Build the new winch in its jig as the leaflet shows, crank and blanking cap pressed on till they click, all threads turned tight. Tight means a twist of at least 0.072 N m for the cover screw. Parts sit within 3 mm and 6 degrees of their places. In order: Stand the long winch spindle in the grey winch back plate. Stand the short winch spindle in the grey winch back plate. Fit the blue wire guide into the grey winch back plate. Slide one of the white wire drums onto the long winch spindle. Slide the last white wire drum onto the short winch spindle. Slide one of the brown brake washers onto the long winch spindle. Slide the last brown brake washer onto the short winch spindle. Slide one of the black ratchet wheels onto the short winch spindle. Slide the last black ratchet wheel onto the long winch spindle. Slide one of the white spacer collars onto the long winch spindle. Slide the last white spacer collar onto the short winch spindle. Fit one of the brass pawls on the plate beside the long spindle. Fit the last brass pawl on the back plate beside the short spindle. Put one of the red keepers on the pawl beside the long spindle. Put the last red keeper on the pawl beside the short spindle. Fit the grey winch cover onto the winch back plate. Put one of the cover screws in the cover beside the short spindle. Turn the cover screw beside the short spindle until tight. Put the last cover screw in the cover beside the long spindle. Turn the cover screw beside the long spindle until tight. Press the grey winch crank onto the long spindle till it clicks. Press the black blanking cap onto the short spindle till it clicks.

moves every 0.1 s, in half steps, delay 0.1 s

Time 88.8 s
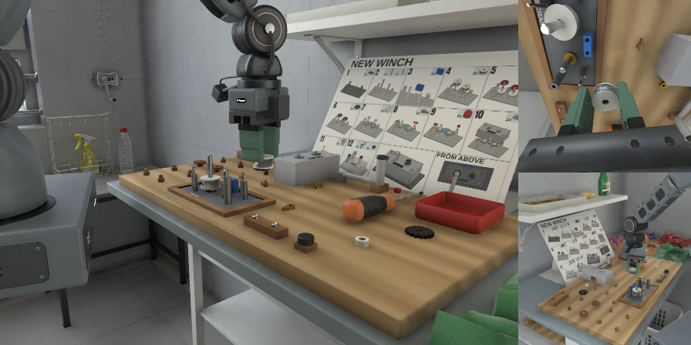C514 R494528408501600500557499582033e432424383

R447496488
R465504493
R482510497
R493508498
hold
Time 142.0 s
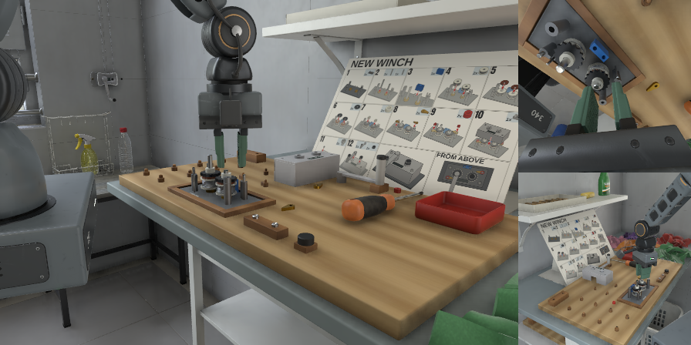C514 R490530402500600500600500503022e432424381

R584524482500562500500
R580536483499562498500
R567540487500552500500
R553538489500540500500
R537530491499528498500
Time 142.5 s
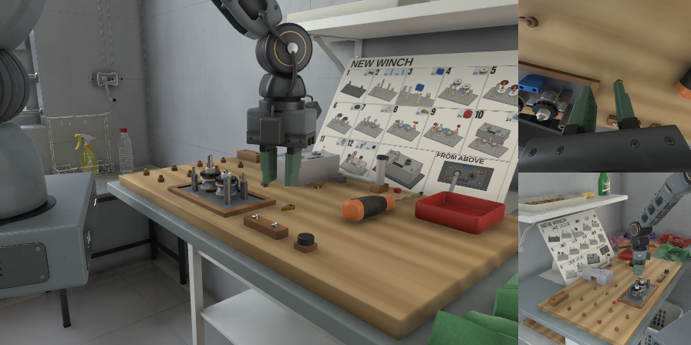C514 R510539398499600500589501454026e450432383

R520520496499514498500
R508512500499506498500
hold
R500502500500500500500
hold
hold
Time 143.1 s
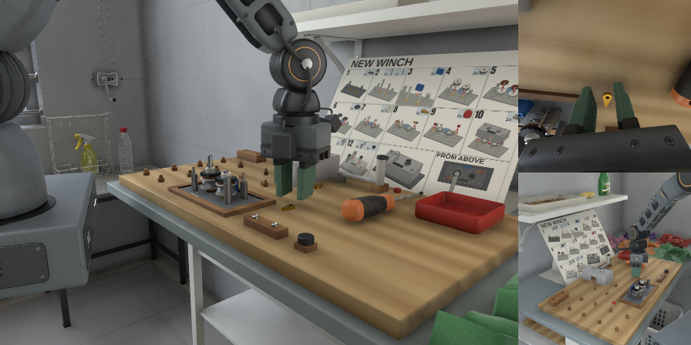C514 R512542398500600500585500448026e453435383

R502510499
R501518498
R501520498
R500518500500500500474
R500510500
